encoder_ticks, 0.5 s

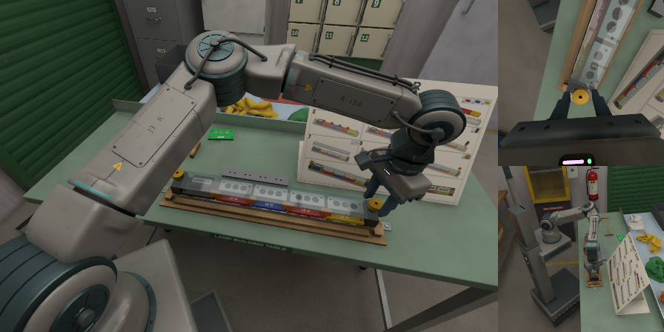R joints 54 68 -80 88 68 82 145, 6 -569 83, 0 -1 -100, 97 -23 0, 41. Torso joints 497. Base. Camera -132 -162 509, 62 -35 -71, -48 -88 1
2657,2825,1134,3048,2823,2975,3703,41,497,0,0,2048

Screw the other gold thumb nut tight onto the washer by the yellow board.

2677,2754,1222,3046,2737,2908,2993,41,496,0,0,2048
